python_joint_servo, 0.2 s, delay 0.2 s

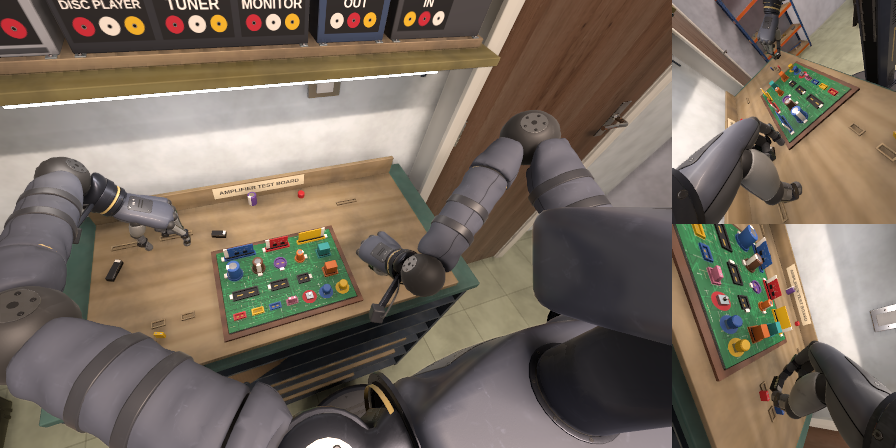R joints 103 11 -119 134 44 -91 96, 392 -35 97, 23 -36 -91, 88 47 4, 9, tips 15 30 124, 15 62 125, 7 45 62, -10 43 56, -22 42 51. L joints 98 53 -115 54 142 -86 -105, 557 401 123, 0 -2 -100, 14 99 -2, 41, tips 15 -8 124, 15 -85 125, 6 -43 74, -10 -41 66, -21 -40 59. Torso joints 718. Camera 78 252 739, 55 -29 -78, -34 -93 11
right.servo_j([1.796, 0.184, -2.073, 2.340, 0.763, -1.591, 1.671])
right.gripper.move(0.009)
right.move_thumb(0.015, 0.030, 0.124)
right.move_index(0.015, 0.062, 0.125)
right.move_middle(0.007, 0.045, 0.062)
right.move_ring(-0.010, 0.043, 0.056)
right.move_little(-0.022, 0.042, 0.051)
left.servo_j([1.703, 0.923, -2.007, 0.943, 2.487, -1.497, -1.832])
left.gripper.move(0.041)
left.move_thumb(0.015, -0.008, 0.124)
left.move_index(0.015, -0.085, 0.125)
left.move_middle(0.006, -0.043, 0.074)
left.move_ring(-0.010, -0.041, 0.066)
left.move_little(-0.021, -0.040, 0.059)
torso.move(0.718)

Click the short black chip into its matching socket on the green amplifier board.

right.servo_j([1.756, 0.217, -2.037, 2.294, 0.630, -1.397, 1.390])
right.gripper.move(0.000)
right.move_thumb(0.017, 0.043, 0.120)
right.move_index(0.017, 0.050, 0.121)
left.servo_j([1.681, 1.020, -1.943, 0.968, 2.455, -1.372, -1.631])
left.gripper.move(0.040)
left.move_thumb(0.015, -0.009, 0.124)
left.move_middle(0.006, -0.043, 0.075)
left.move_little(-0.022, -0.039, 0.059)
